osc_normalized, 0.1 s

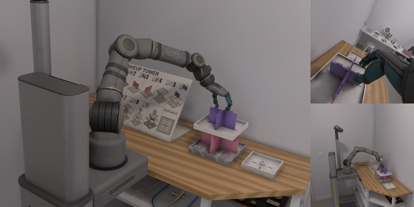R 556 -192 216, 30 -7 -95, -11 -99 3, 35, tips 13 16 104, 17 63 105, 3 63 105. Base. Camera -760 -715 736, 78 51 -36, 56 -82 6

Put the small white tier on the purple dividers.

[-0.002, -0.001, 0.044, 0.000, 0.000, 0.000, 0.14, 0.000, 0.000, 0.000, 0.000, 0.000, 0.000, 0.000, 0.000, 0.000, 0.000, 0.000, 0.000]
